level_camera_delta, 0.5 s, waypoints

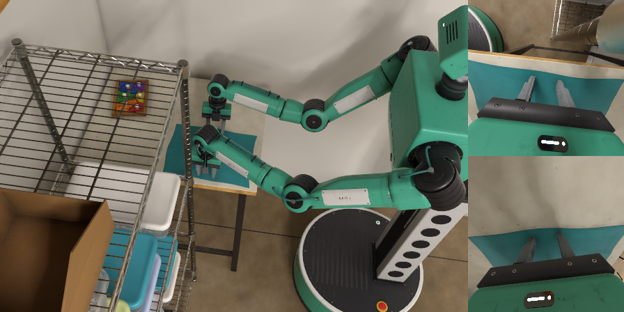R -5 1400 1181, -3 98 -20, 100 2 -6, 46. L -35 1403 972, 0 100 -1, -98 0 20, 45. Base. Camera 1416, 4 80 60, 100 -5 0

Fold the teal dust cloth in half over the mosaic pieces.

R501505500500500501477 L499506500500500500480 B500500500
